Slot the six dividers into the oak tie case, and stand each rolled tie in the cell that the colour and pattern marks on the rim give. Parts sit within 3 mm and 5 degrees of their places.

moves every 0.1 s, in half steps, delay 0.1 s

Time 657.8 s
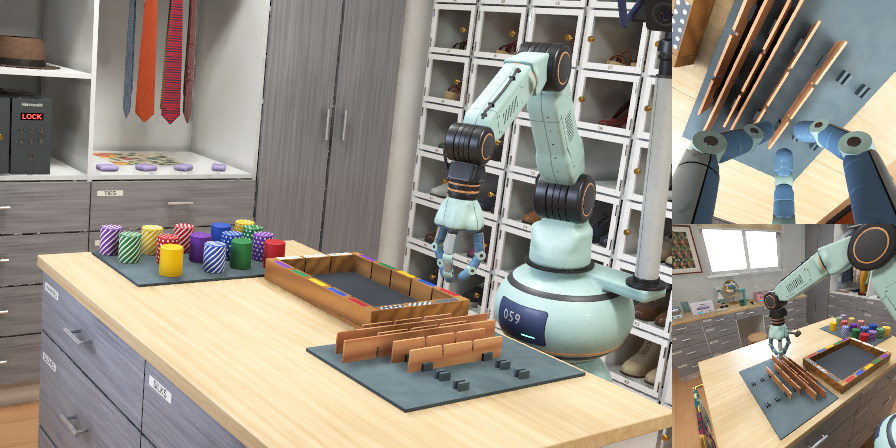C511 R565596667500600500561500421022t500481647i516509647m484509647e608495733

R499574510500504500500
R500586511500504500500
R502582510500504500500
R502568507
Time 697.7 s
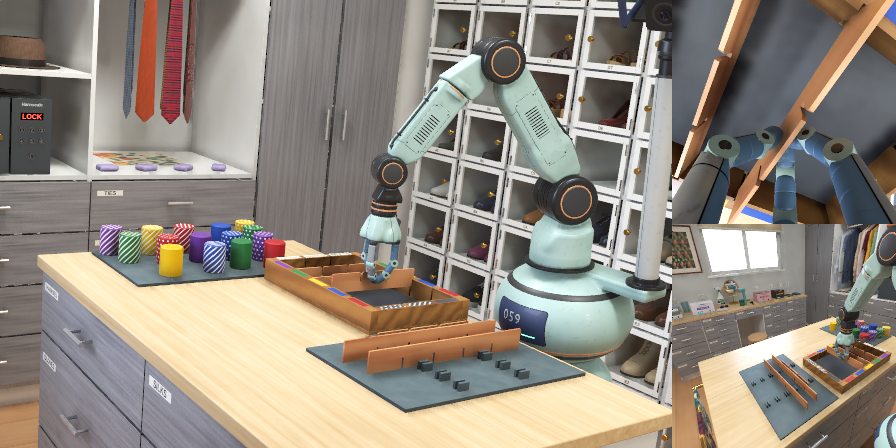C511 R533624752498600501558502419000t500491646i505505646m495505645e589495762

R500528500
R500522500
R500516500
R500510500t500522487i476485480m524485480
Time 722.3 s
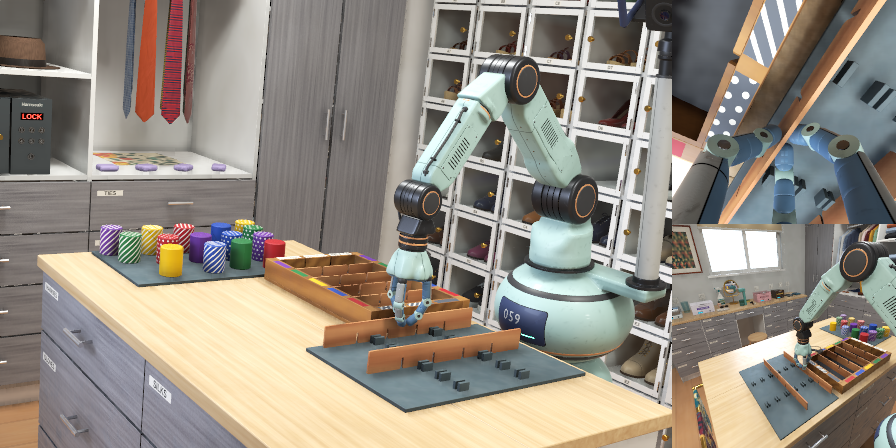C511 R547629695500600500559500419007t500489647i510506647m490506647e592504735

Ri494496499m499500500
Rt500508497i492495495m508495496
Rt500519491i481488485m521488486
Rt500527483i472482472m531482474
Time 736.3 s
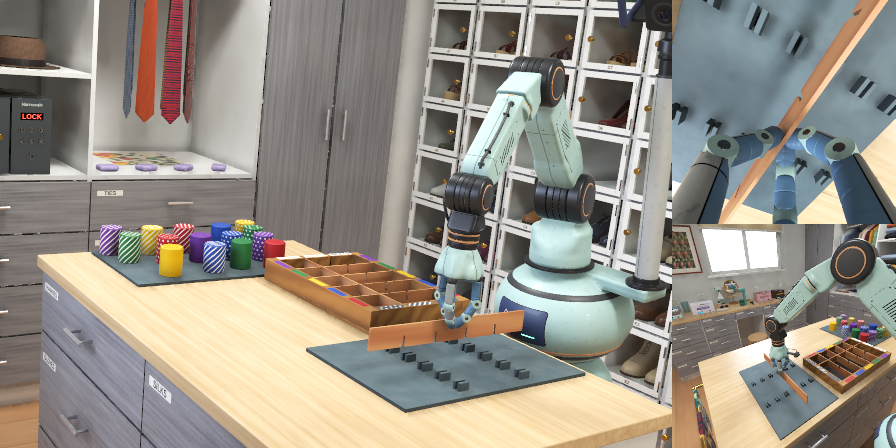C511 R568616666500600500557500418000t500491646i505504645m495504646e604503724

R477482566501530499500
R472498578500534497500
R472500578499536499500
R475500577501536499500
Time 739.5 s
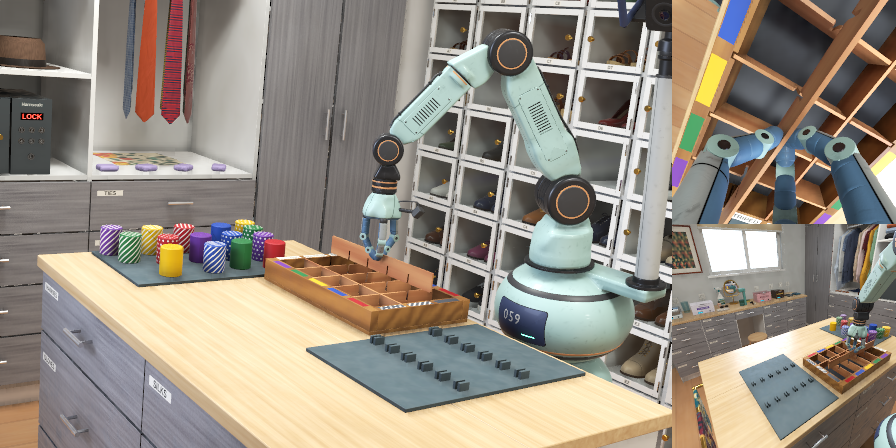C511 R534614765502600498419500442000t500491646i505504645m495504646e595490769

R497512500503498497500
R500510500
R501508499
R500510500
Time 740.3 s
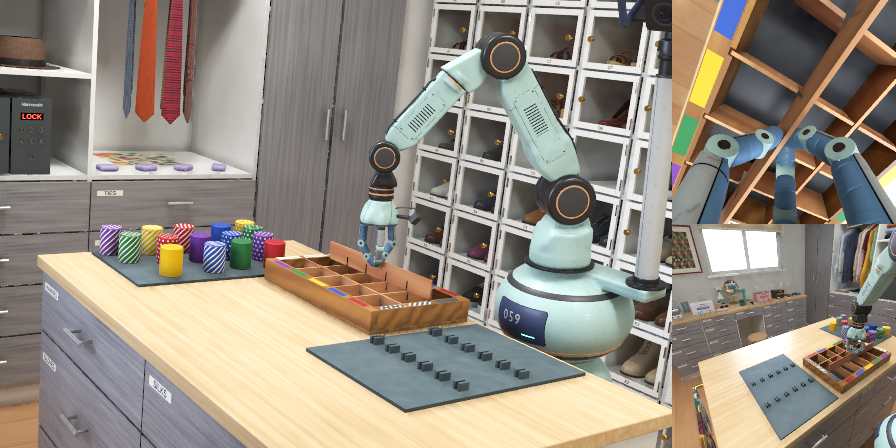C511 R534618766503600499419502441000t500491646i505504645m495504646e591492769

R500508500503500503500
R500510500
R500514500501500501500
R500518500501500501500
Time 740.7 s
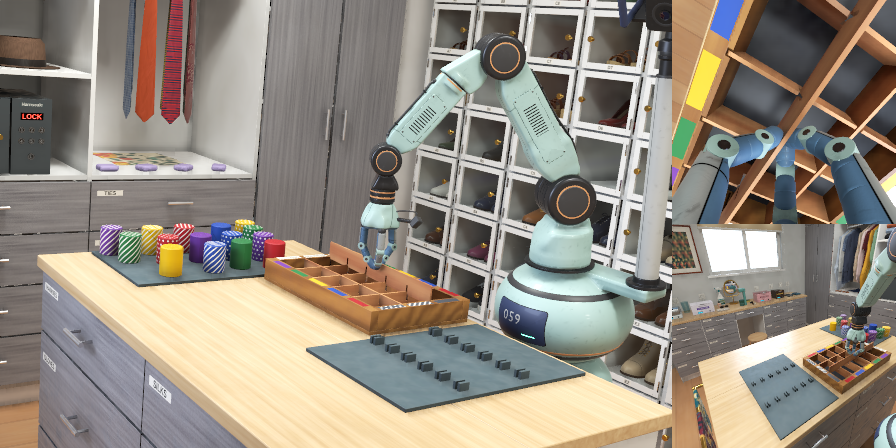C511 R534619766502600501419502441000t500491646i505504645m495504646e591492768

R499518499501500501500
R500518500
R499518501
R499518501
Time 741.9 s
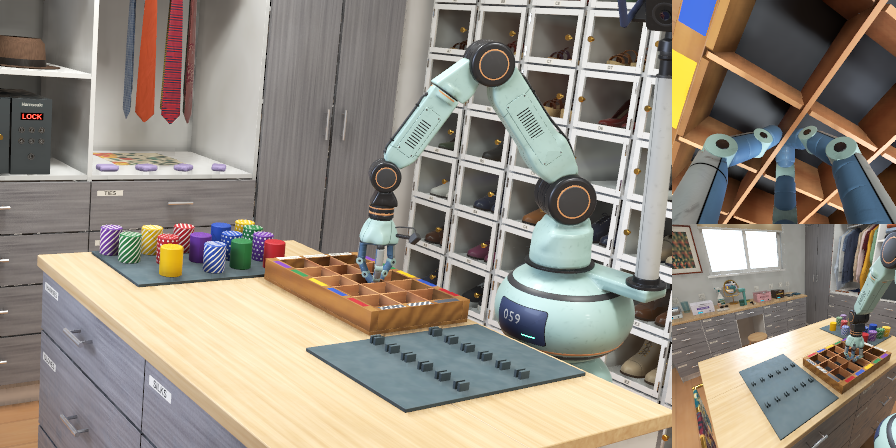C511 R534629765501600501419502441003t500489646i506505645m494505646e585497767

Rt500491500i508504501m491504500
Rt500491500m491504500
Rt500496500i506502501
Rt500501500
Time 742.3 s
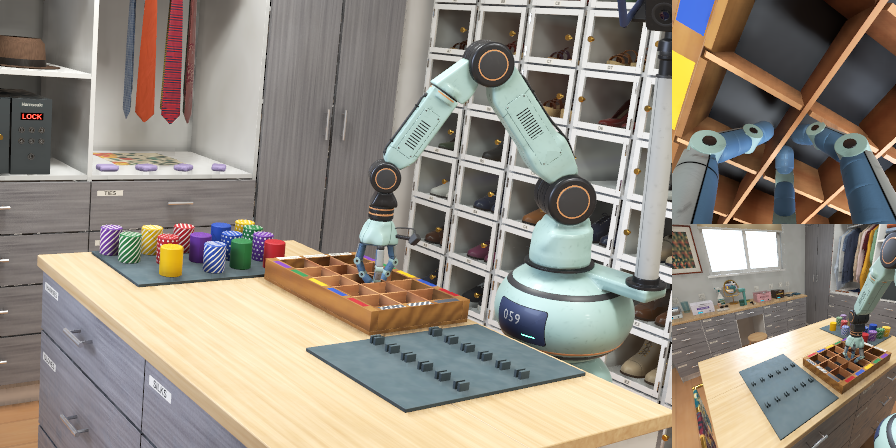C511 R534629765501600501419502441019t500479646i514509646m486509646e585497767

Rt500502500i502500500
Rm498501501
Ri503501500m497501501
hold
Ri503501501
Rm496501501
R500496500t500494500i510504501m490504501
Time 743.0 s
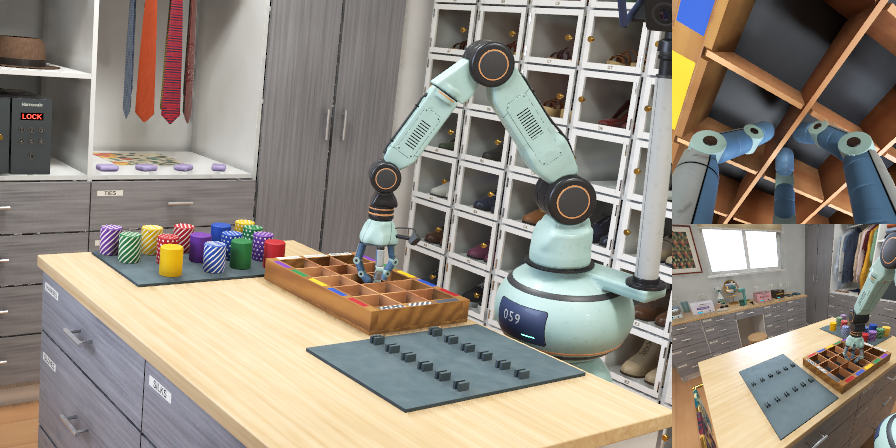C511 R534629765501600501419502441020t500481646i515509646m485509646e585497767

R500472500t500482500i522512501m477511501
R499444499500502500500t500474500i534518499m466518499
R490426491497510497500t500479500i523513499m477513499
R479424481494518495500i509505499m492506499
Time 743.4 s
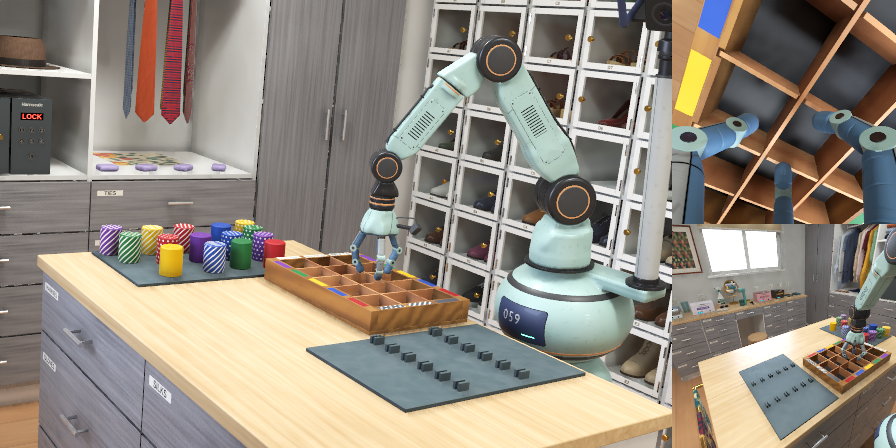C511 R534620765501600501418502442069t500460647i538522647m461521647e589494768

R468450473493526490500i498500500m502500500
R462478468491530489500
R459492465488534489500
R459494465488536489500
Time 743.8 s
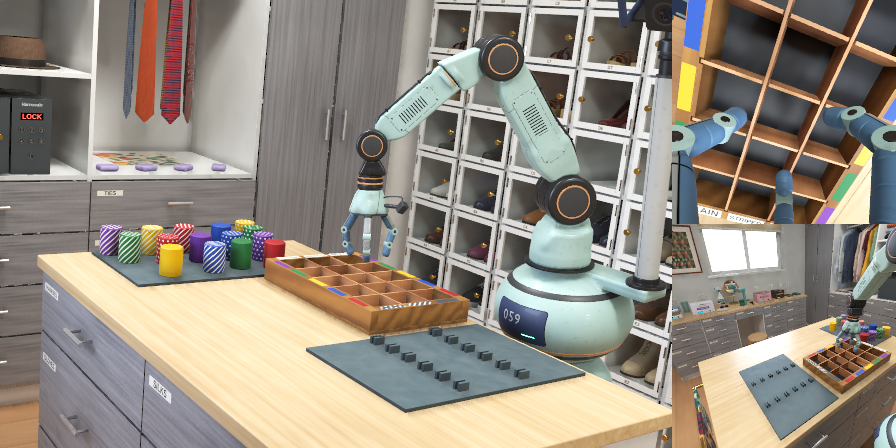C511 R527611759508600494409505460078t500454647i541524646m459524646e590493768

R459494465490534491500
R459492465490534491500
R460492466488534492500
R460492466487534491500
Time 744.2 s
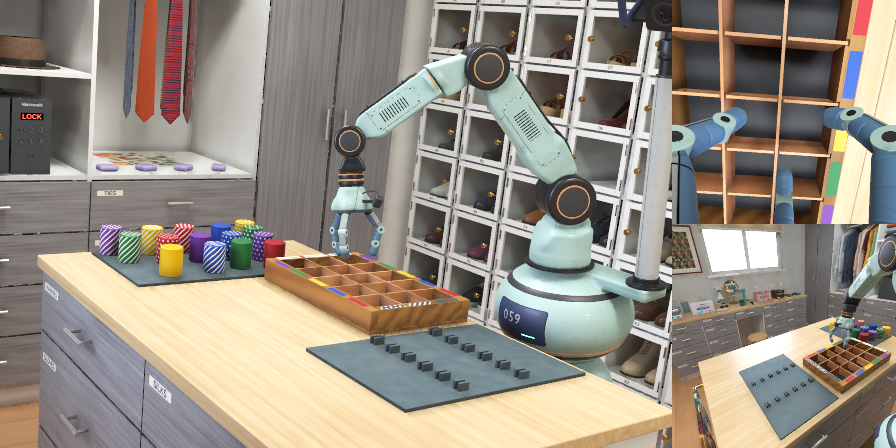C511 R518609751512598483402510485078t500454647i540524646m459524646e582499767

R462492465488534489500
R462494465490534491500
R462494465488536492500
R460492466488536492500
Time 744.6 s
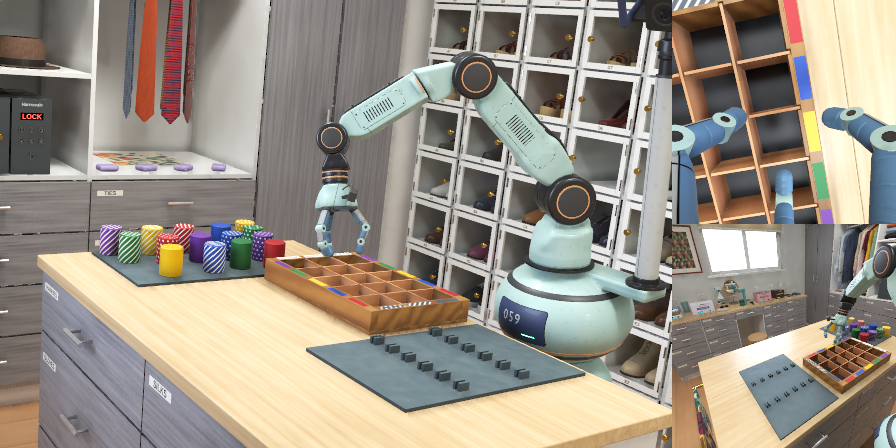C511 R509607742514595472402517510078t500454647i540524646m459524646e576504767

R462492468488534489500
R460492466488534489500
R462494465488534492500
R462492465488534492500
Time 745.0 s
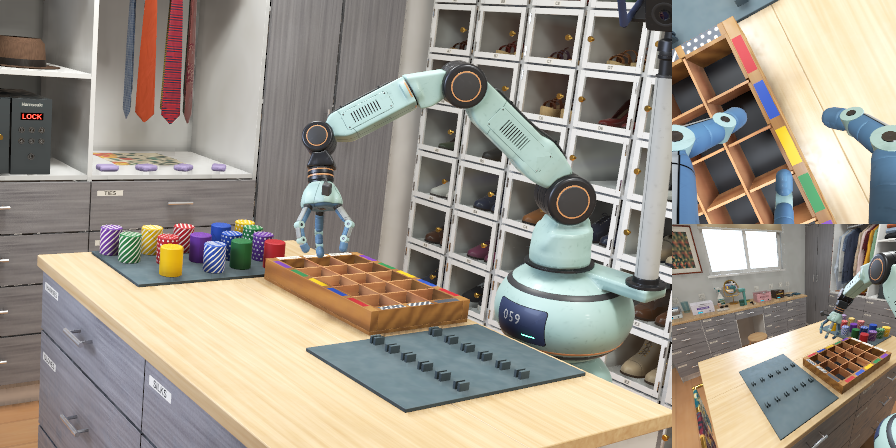C511 R501605735512591460410527534078t500454647i540524646m459524646e571510767

R462492465490534491500
R462494465490534491500
R462492465488536492500
R462492465487536491500
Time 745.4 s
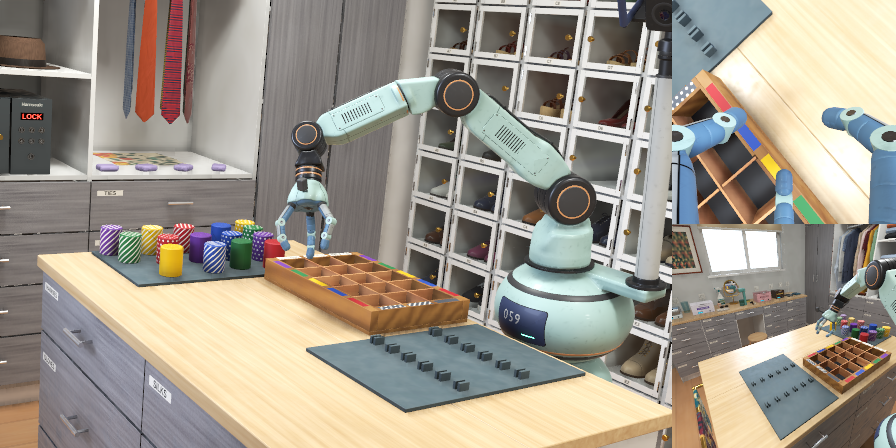C511 R492604726507587451424536553078t500454647i540524646m459524646e567515766

R463492466488534489500
R460494466490534491500
R460492466488534492500
R462492465488534492500
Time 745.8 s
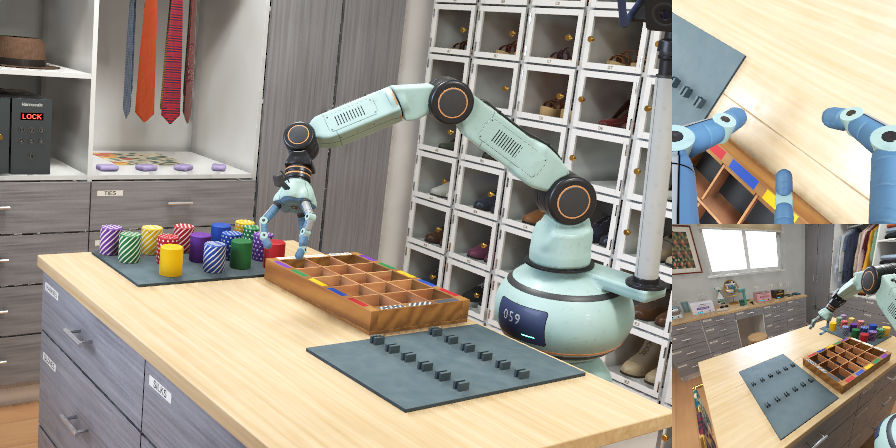C511 R483602718500582443443547568078t500454647i540524646m459524646e564520765

R463492463490536491500
R463494463490536491500
R462492465488534492500
R463492466488534492500
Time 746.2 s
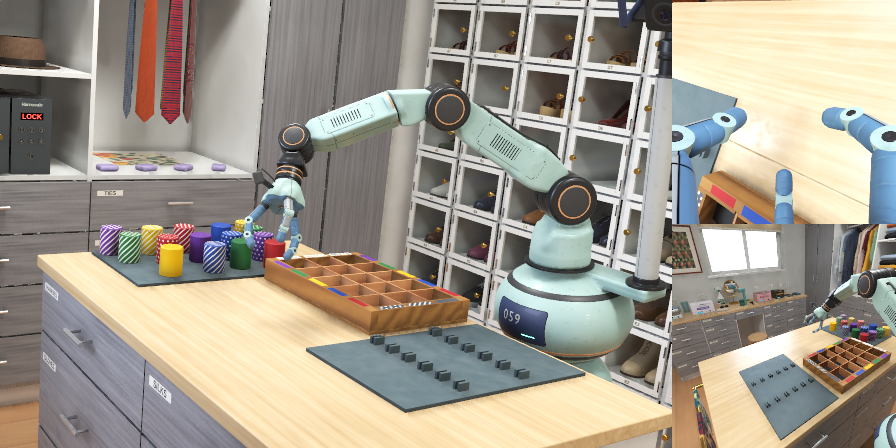C511 R475600710490578438467556576078t500454647i540524646m459524646e563523762

R463492466490536491500
R463492463490536491500
R463492463488534492500
R463492463488534492500
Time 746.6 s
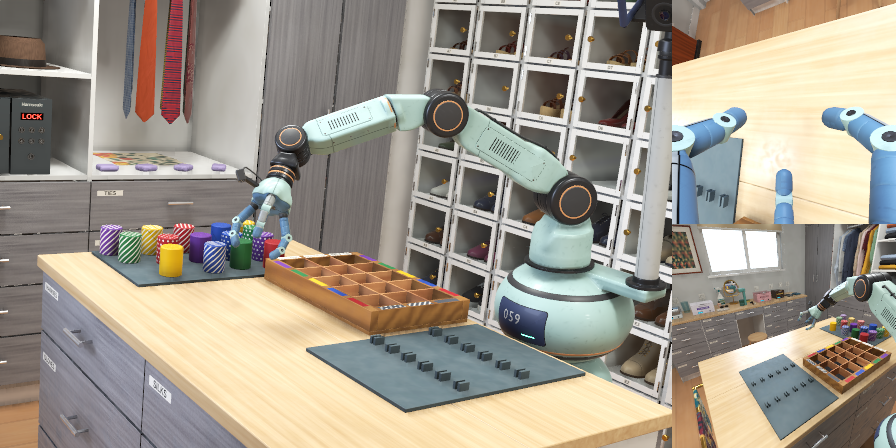C511 R466598702478573436492564576078t500454647i540524646m459524646e561527759

R462492465490534491500
R460492463490536491500
R462494462490536491500
R463492463490534491500
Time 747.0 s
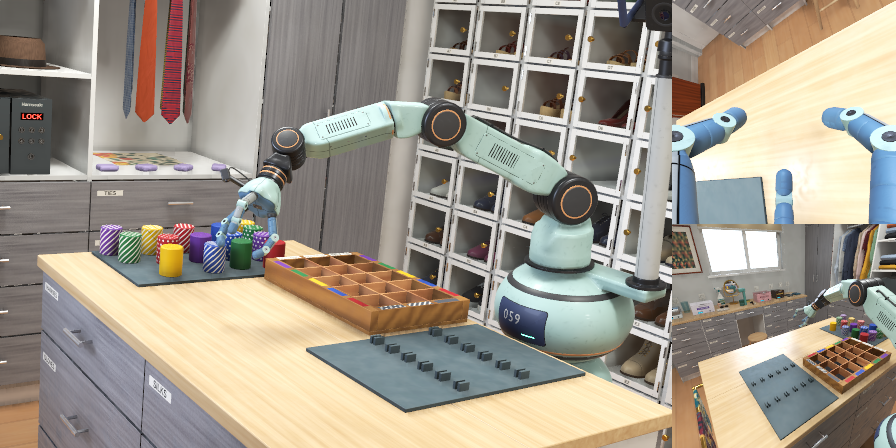C511 R457596694467570437517570570078t500454647i540524646m459524646e560532755

R463492463488534492500
R465492465488534492500
R471494473493528493500
R481496480494518495500
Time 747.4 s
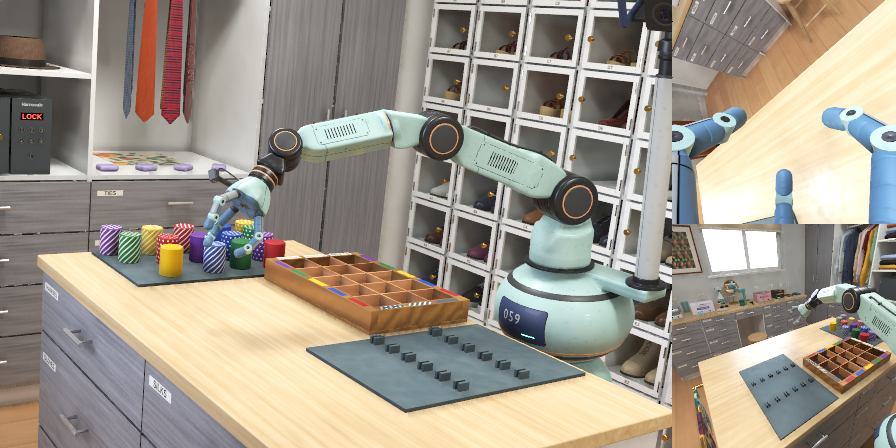C511 R449594687457568441538573557078t500454647i540524646m459524646e558539750

R490496491496510499500
hold
R500498500
hold
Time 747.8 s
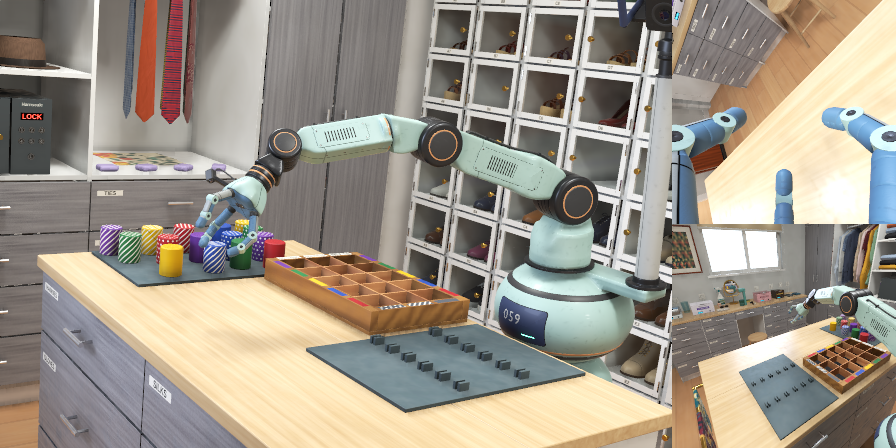C511 R447594685454568443543574553078t500454647i540524646m459524646e558542748

hold
B500499500
B500498500
B500497500
B500496500
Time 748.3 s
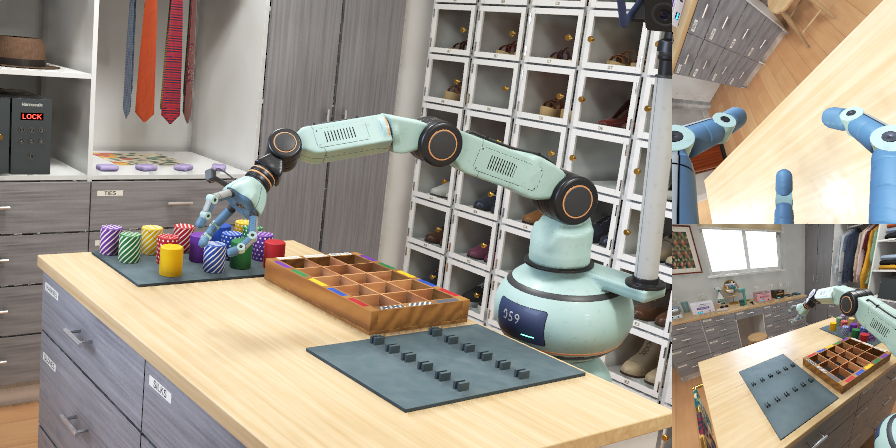C511 R447594685454568443542574553078t500454647i540524646m459524646e558542749

B500495500
B500494500
B500494499
B500493499
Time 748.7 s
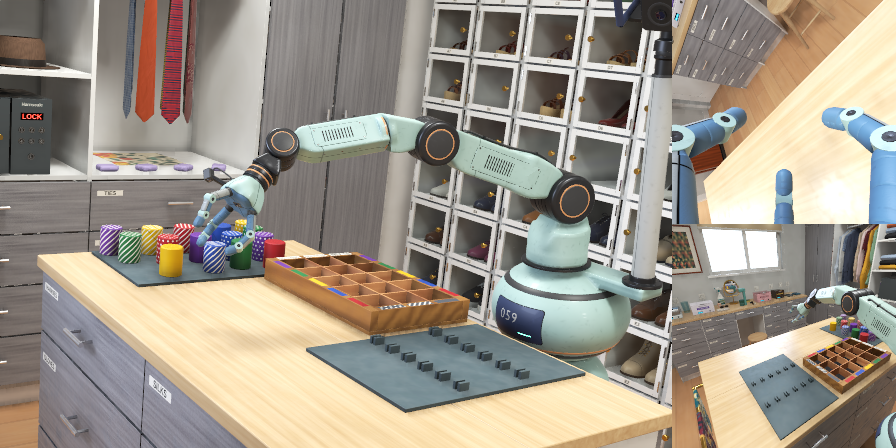C511 R446594687454568443542574553078t500454647i540524646m459524646e556542750

B500492500
B500491500
B500490500
B499490499
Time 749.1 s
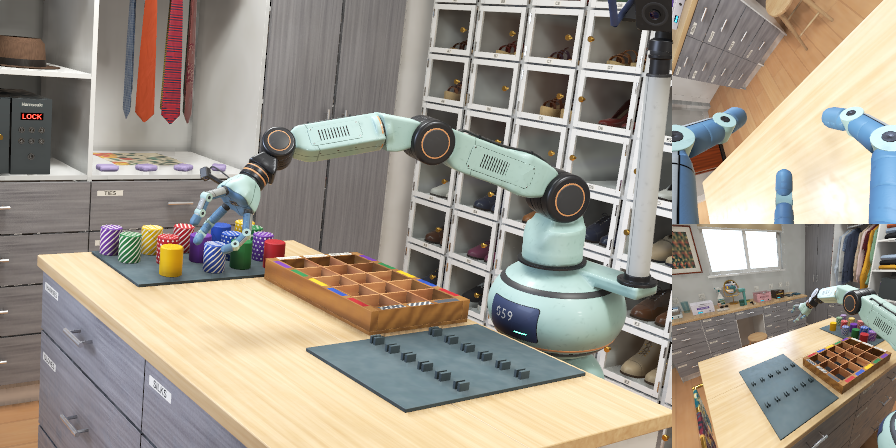C511 R443594690454568443542574553078t500454647i540524646m459524646e554542753

B499490499
R500500500 B500490500
B500489500
B500489500
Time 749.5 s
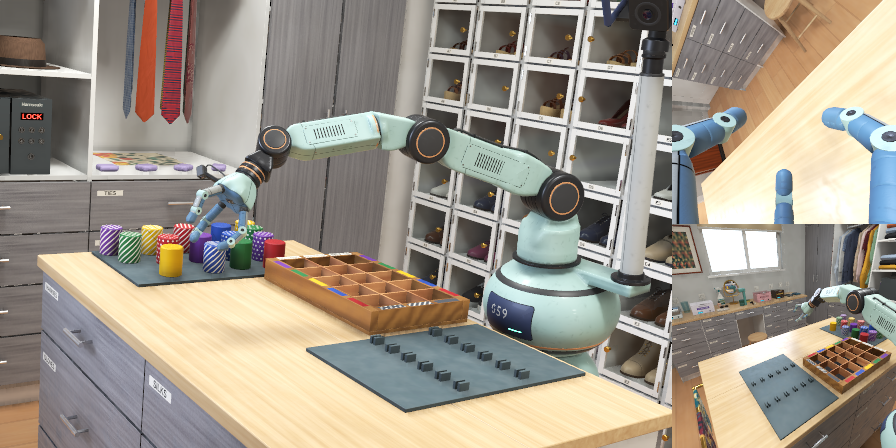C511 R440594694453568443542574553078t500454647i540524646m459524646e552542757

B500490499
B500491499
B500491500
B500491500
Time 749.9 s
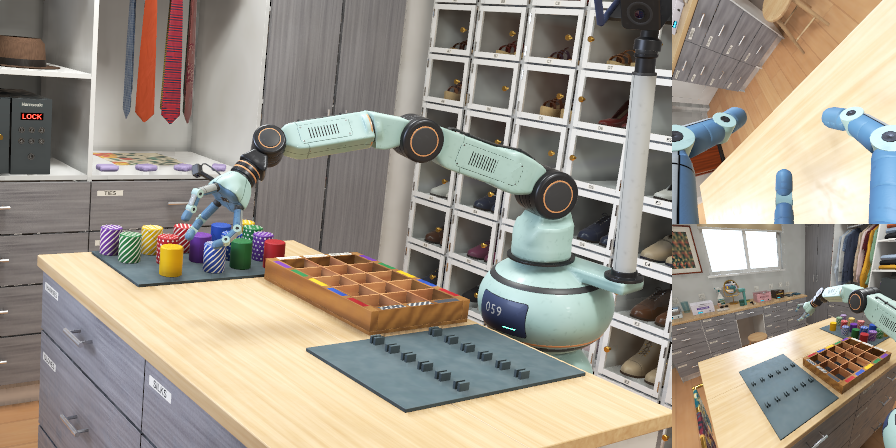C511 R437594698453568443543574553078t500454647i540524646m459524646e549542761

B500491500
B500492499
B500493499
B500494500
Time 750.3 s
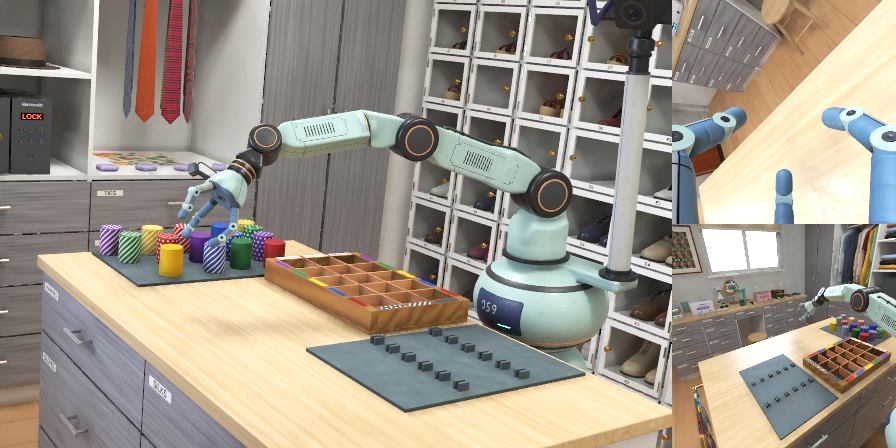C511 R435594702453568443543574552078t500454647i540524646m459524646e546542764

B500495500
B499496500
hold
B500499500
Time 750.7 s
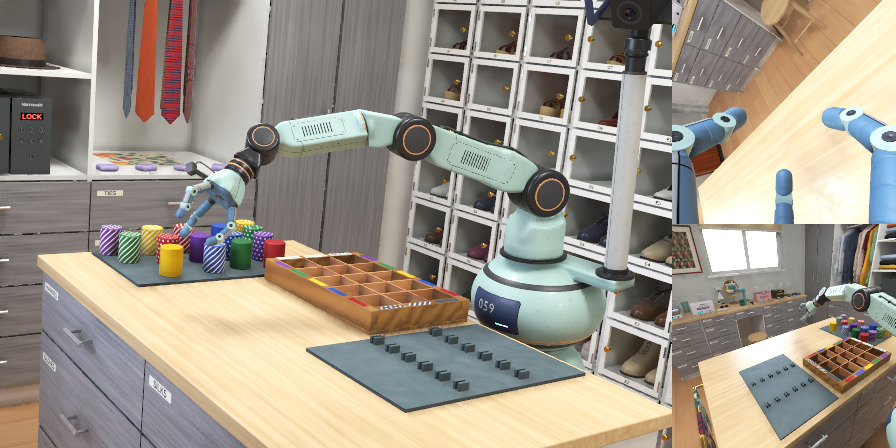C511 R434594703453568443543574552078t500454647i540524646m459524646e545542766

hold
hold
hold
hold
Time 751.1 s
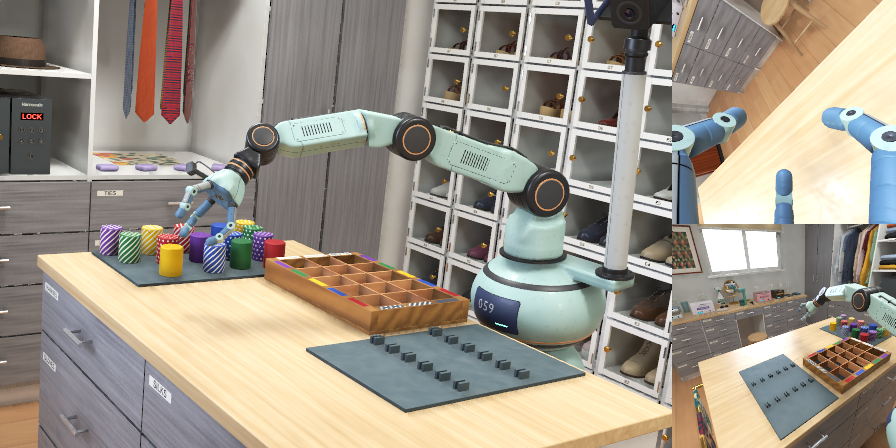C511 R433594703453568443543574552078t500454647i540524646m459524646e545542766

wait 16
B500499500
B500496500
B500493500
B499489500
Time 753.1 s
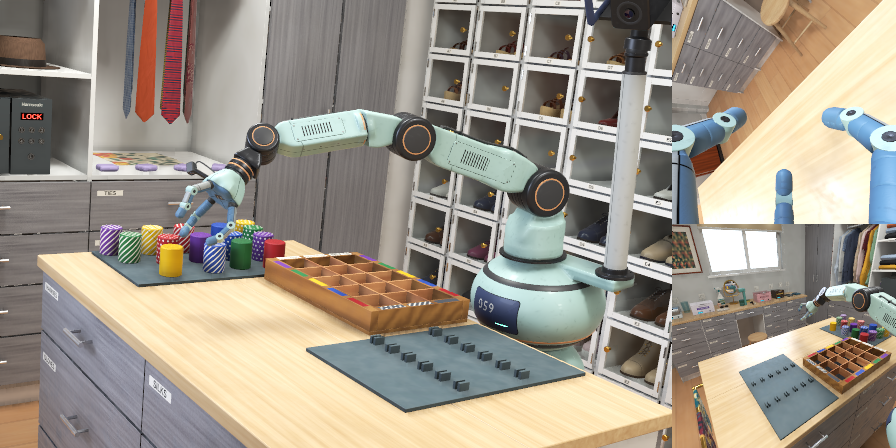C511 R433594704453568443543574553078t500454647i540524646m459524646e545542767

B499487499
B499484499
B499482500
B499479500
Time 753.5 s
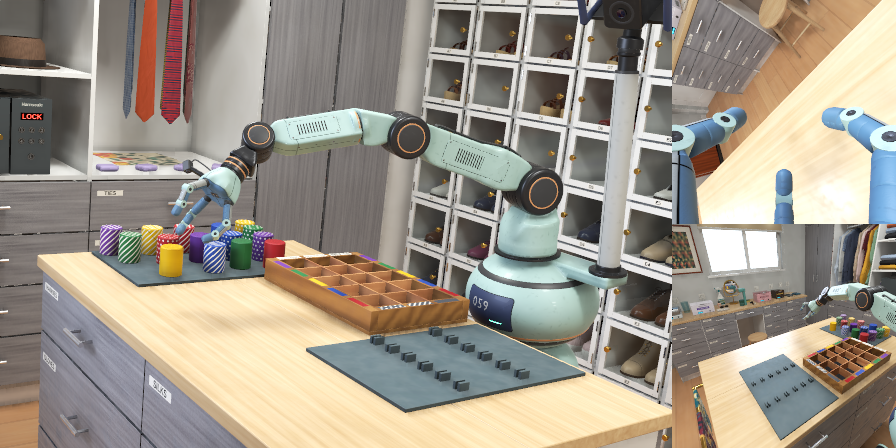C511 R430594709453568443543574552078t500454647i540524646m459524646e541542771

B499476499
B499474499
B499472499
B499470499
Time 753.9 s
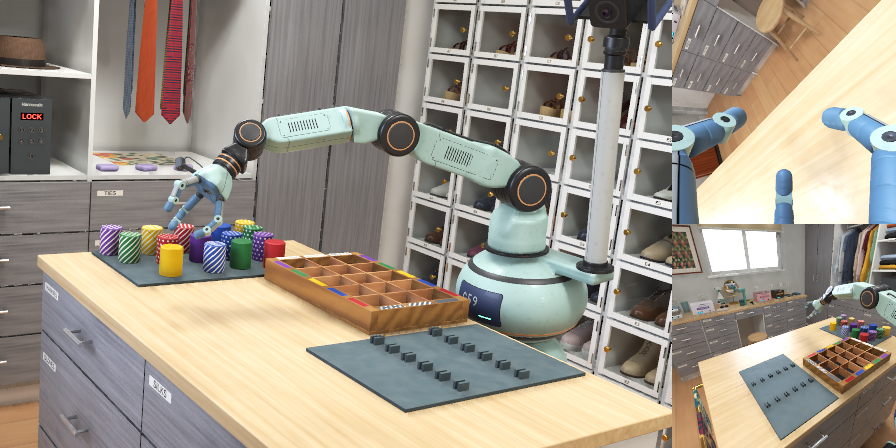C511 R424594717453568443543574552078t500454647i540524646m459524646e535542780

B498469499
B498467499
B498465499
B498464499
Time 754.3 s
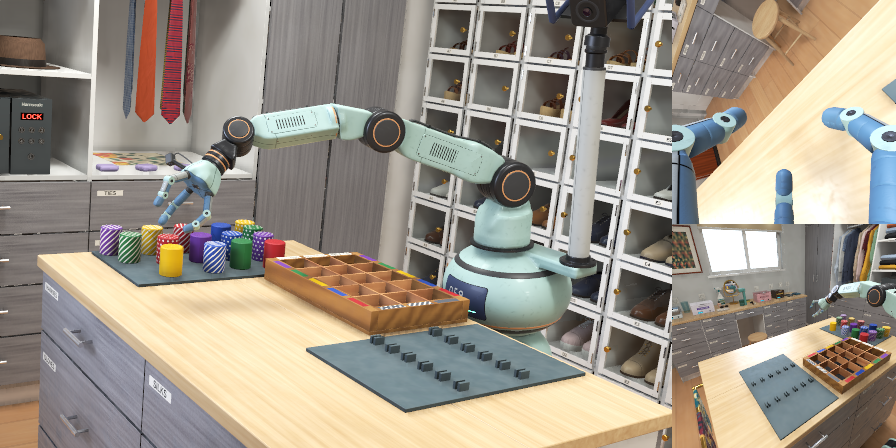C511 R416594729453568443543574552078t500454647i540524646m459524646e528542792

B498463499
B498462499
B498461499
B498461499
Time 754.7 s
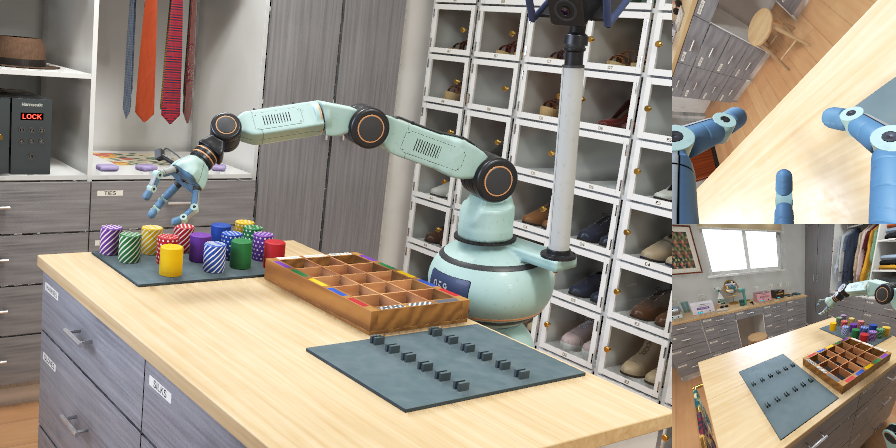C511 R407594744453568444543574552078t500454647i540524646m459524646e518542806

B498461499
B499461499
B499462499
B498462499
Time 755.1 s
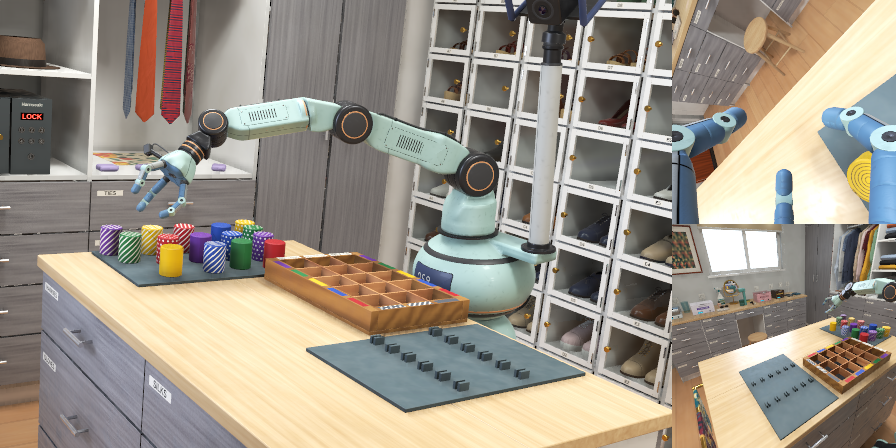C511 R397594759453568444543574552078t500454647i540524646m459524646e509542820

B498462499
B498463499
B498464499
B498466499
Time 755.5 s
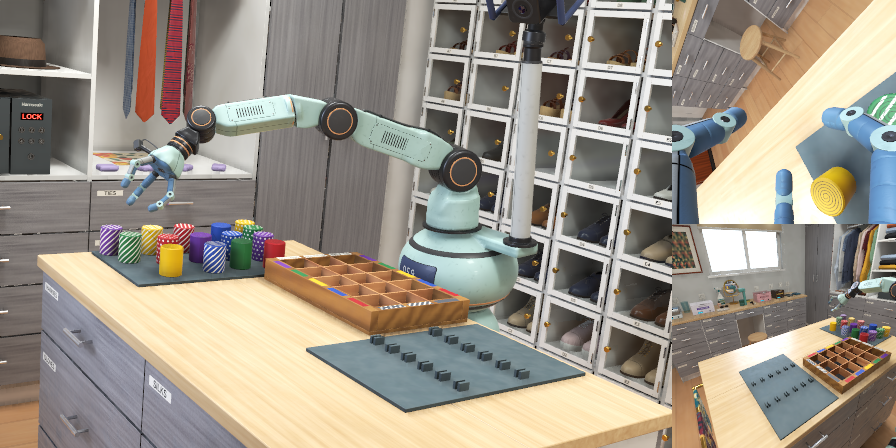C511 R387594773452568444544574552078t500454647i540524646m459524646e499542834

B498467499
B499469500
B499471500
B499473499
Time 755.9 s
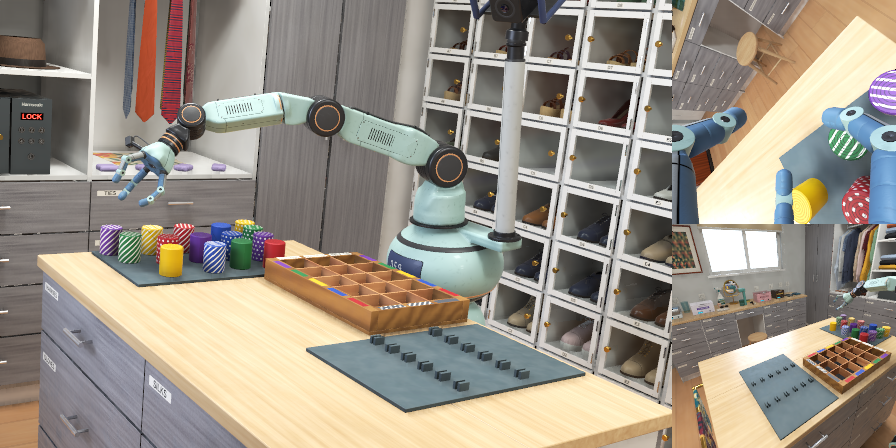C511 R379594786452568444544574552078t500454647i540524646m459524646e491542847

B499476499
B499478499
B499481500
B499484500
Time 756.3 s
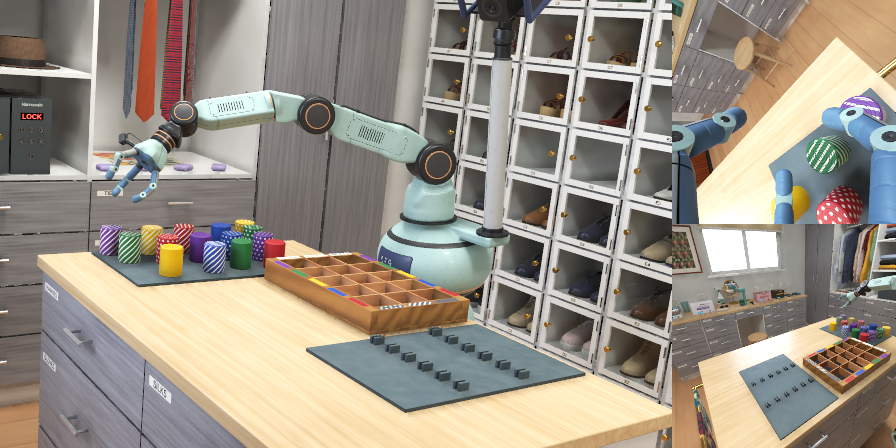C511 R372594795452568444544574552078t500454647i540524646m459524646e485542856

B499486500
B499489499
B499491499
B500494500
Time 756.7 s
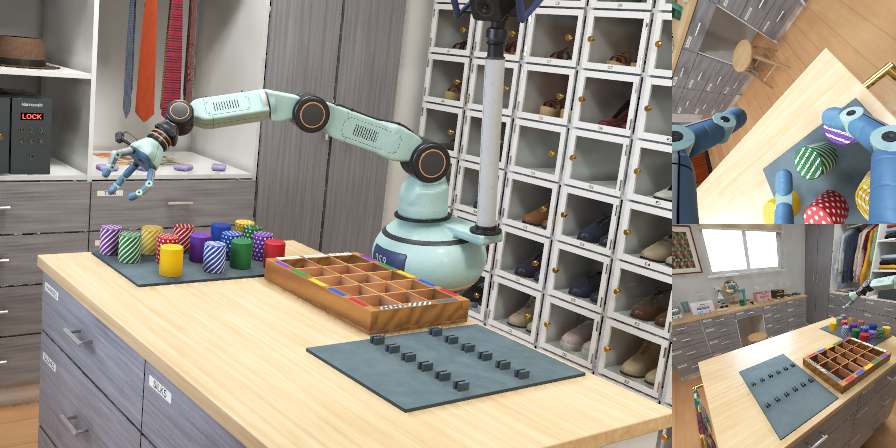C511 R369594801452568444544574551078t500454647i540524646m459524646e482542861

hold
hold
hold
hold
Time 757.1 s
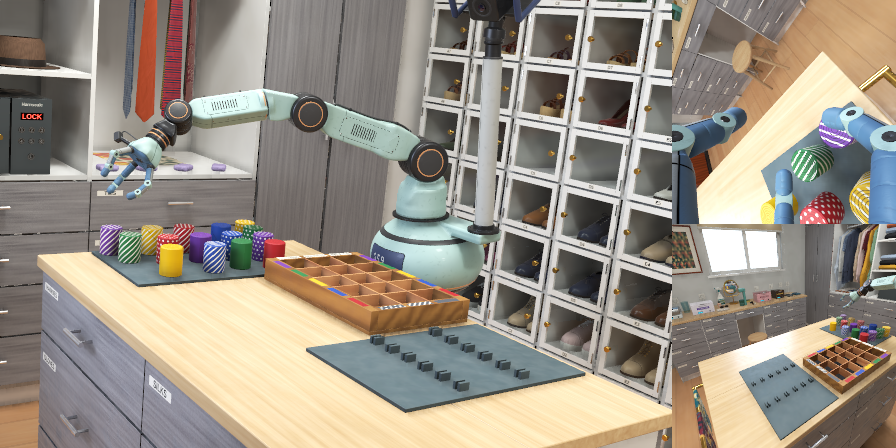C511 R368594802452568444544574552078t500454647i540524646m459524646e481542863

hold
hold
hold
R494520503497500503500
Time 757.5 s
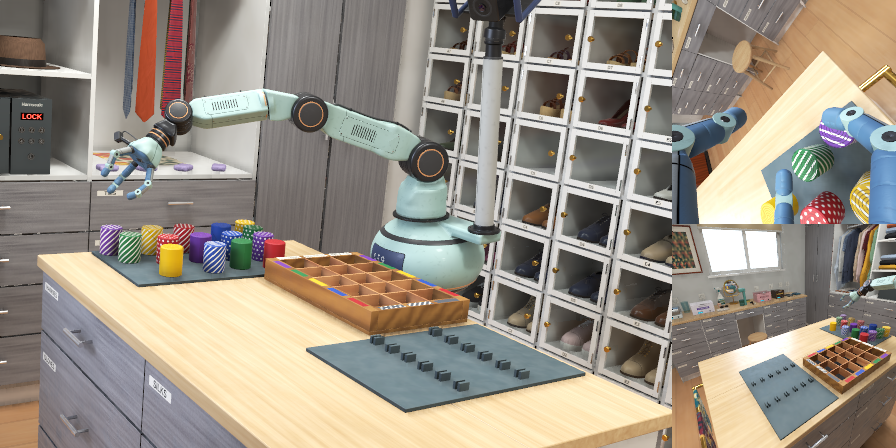C511 R368594802452568444544574552078t500454647i540524646m459524646e481542863

R487544505495500506500
R485560505493502505500
R486566503493502505500
R492556503
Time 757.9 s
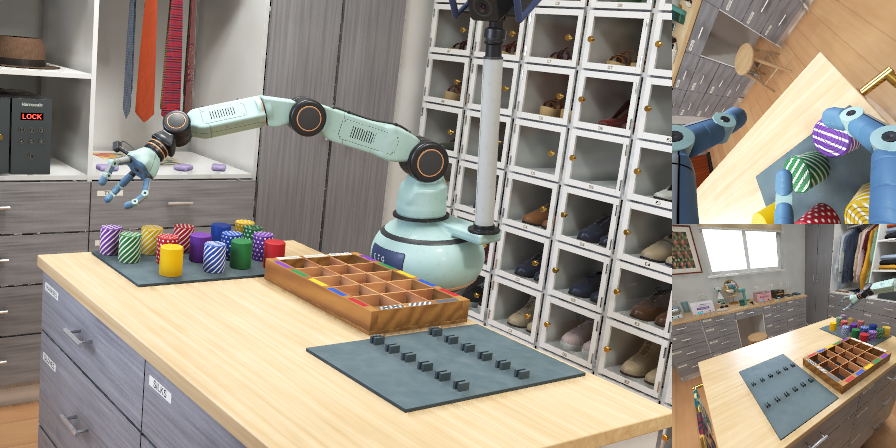C511 R366602803450565442542576549078t500454647i540524646m459524646e479546863

R496538502497500503500
R499520501
hold
hold
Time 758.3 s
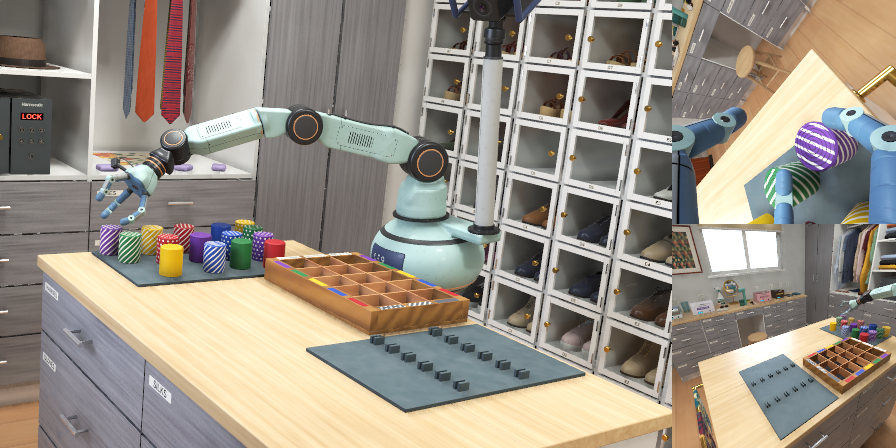C511 R365611803449562441540579547078t500454647i540524646m459524646e478551863

R500516500
R501532499
R501538499
R500534500t500505500i496497500m505497500
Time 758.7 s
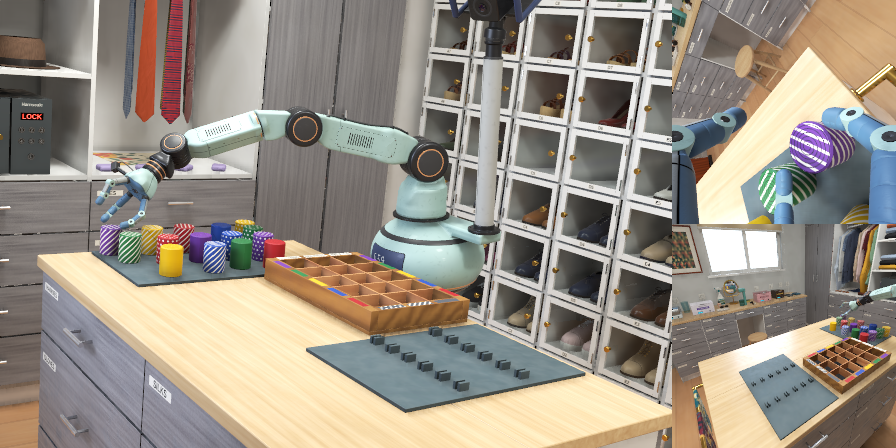C511 R365614803449562441540578547078t500454647i540524646m459524646e478553863

R500522500m509495500
R500510500t500505500i496497500m504497500
R500504500t500505500i496498500m504497500
Rt500505500i496498500m503498500
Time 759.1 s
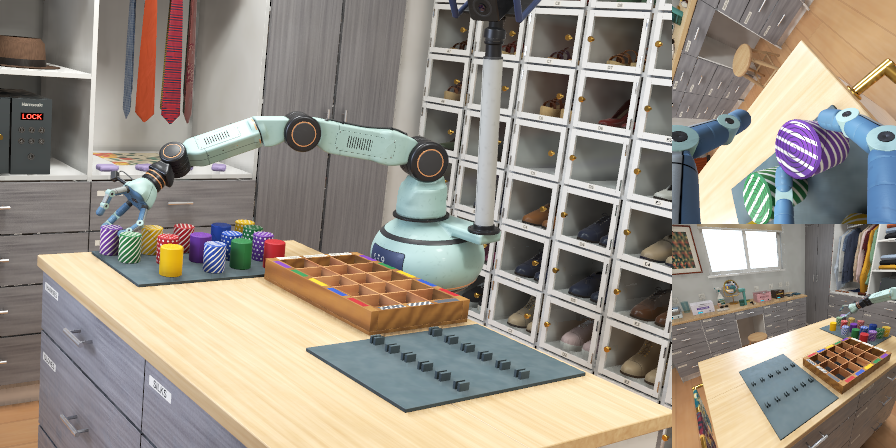C511 R365619803449562441540579547067t500458647i537521646m465520646e477556863

Rt500501500i499500500m501500500
Rt500504499i495497499m505497499
Rt500507498i491495498m509495498
Rt500509498i488493497m512493497
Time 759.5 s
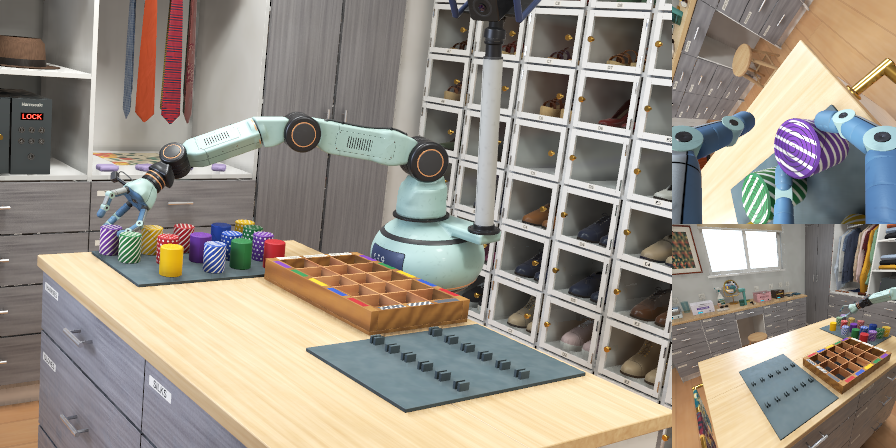C511 R365619803449562441540579547062t500462646i535520646m467519646e477556863

hold
Rt500495502i499502501m500503501
R500484500t500493502
R500456500i498503501m500505501
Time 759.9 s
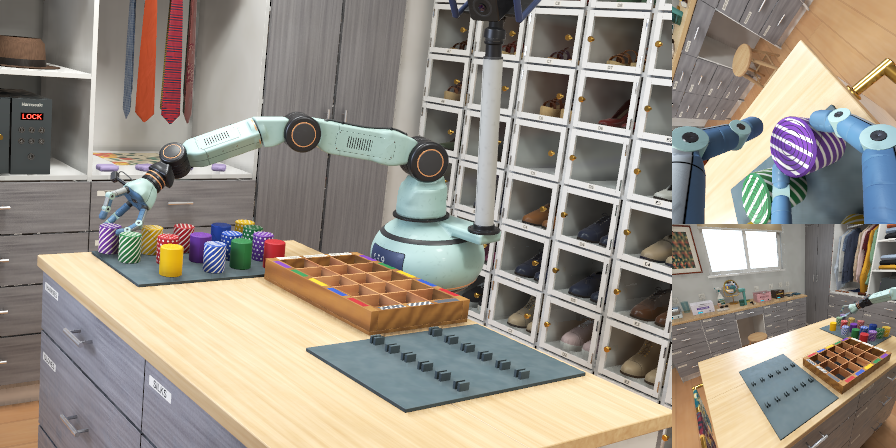C511 R365619803449562441540579547053t500469645i533516646m468515646e477556863

R500426500i497502500m501503500
R500406500
R521412498501496499500i497500499m502500499
R558444496501490499500i497499499m503499499
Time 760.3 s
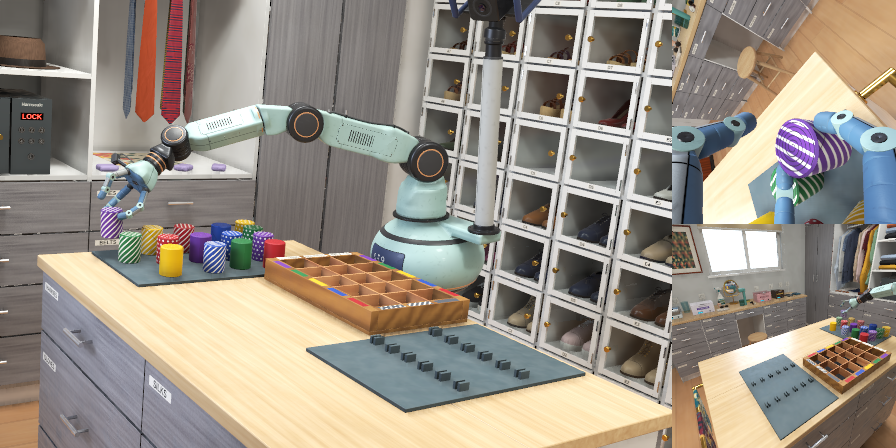C511 R365604803448562441540579547061t500463647i533520647m466521647e479548864

R589470492500482500500i497498499
R604488493500478500500m503498499
R610498493500478500500m504498499
R609502491501478499500i496498499m504498499
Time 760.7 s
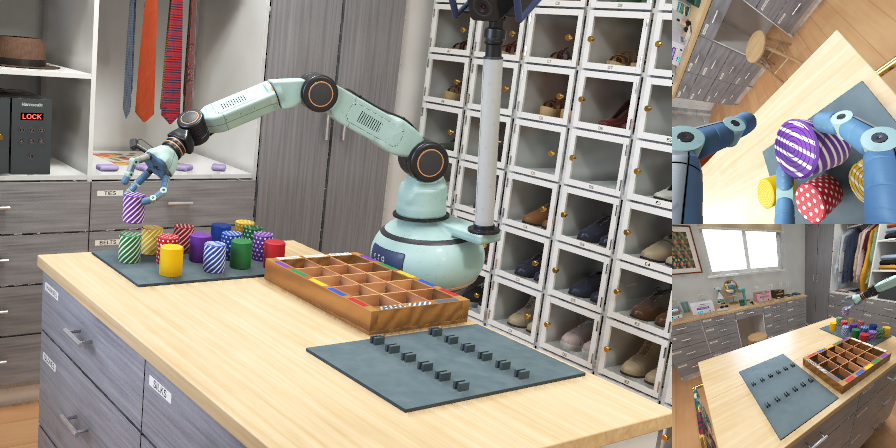C511 R382596801455562435535579551060t500463647i533520647m466520647e487526864

R610502490500476497500m504498499
R610500490500476497500
R611500488501476499500
R611502488501478499500m505498500
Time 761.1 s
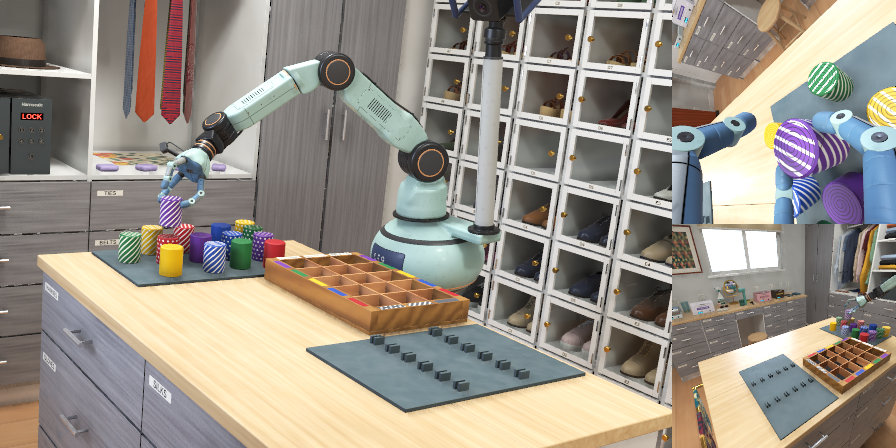C511 R406596799467562429526579556060t500463647i533519647m467519646e497511865

R610502490500478500500i496498500
R607500490500476500500i495498500
R609500489500476497500
R609502489500476497500m505499499
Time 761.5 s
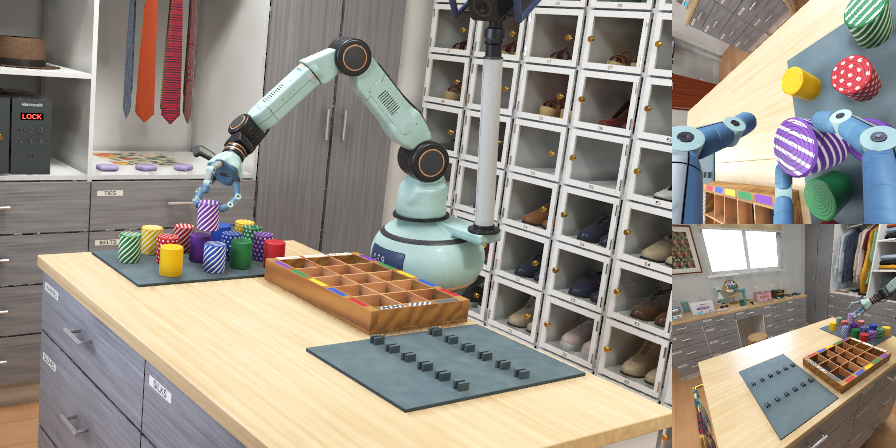C511 R431596797478562425516579560059t500463647i533518647m467518647e507501866

R609502489501476499500i495499499
R607500490501476499500
R609500489499476499500
R609502489499476499500i494499498m506499498
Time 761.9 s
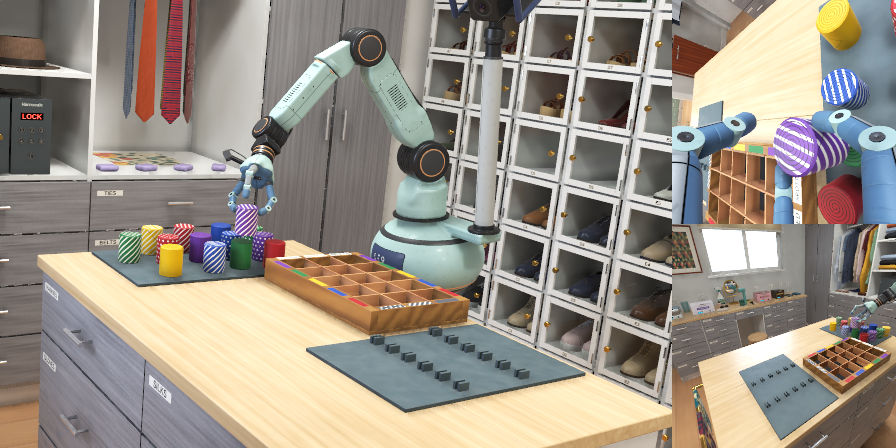C511 R455596795491562422506578562059t500463647i533518647m467518647e516495866

R610502490501478499500
R610500490501478499500
R609500489500476500500
R607500490500476500500m506499499
